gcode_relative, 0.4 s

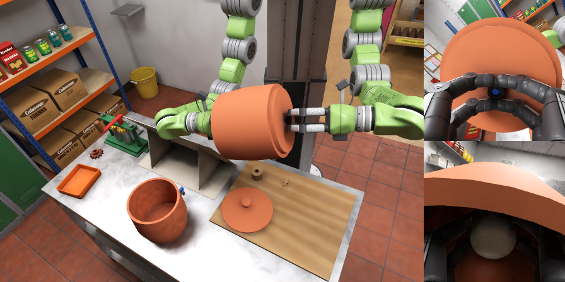R 527 -124 454, 9 98 18, 95 -14 27, 31, tips 20 -24 146, 18 23 146, -18 24 145, -18 -26 145. L 536 -36 466, -10 -98 -15, -76 17 -63, 0, tips 18 9 130, 18 -6 130, -18 -6 130, -18 9 130. Base. Camera 1069 -49 936, -67 -24 -70, -20 97 -14

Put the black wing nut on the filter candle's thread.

T1 G91 G1 X0.4 Y-0.2 Z0.7 A2.6 B21.2 C4.4 S16.9
T2 G91 G1 X-1.0 Y-0.3 Z1.3 A-1.4 B-44.6 C-6.6 S0.0
